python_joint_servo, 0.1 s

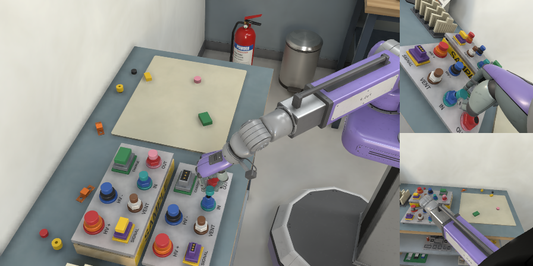R joints -55 91 83 -21 -60 36, 468 523 105, 0 0 -100, 91 42 0, 5, tips 16 28 122, 16 63 122, 7 32 70, -8 29 65, -17 31 57. Torso joints 696. Base. Camera 229 1204 1086, 25 -64 -72, -93 -38 1
arm.servo_j([-0.962, 1.589, 0.083, -0.365, -1.043, 0.628])
arm.gripper.move(0.005)
arm.move_thumb(0.016, 0.028, 0.122)
arm.move_index(0.016, 0.063, 0.122)
arm.move_middle(0.007, 0.032, 0.070)
arm.move_ring(-0.008, 0.029, 0.065)
arm.move_little(-0.017, 0.031, 0.057)
torso.move(0.696)
base.move(0.000, 0.000, 0.000)

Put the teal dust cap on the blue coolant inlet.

arm.servo_j([-0.966, 1.575, 0.083, -0.365, -1.030, 0.637])
arm.gripper.move(0.000)
arm.move_thumb(0.017, 0.042, 0.118)
arm.move_index(0.017, 0.052, 0.120)
arm.move_ring(-0.008, 0.028, 0.064)
arm.move_little(-0.016, 0.031, 0.058)
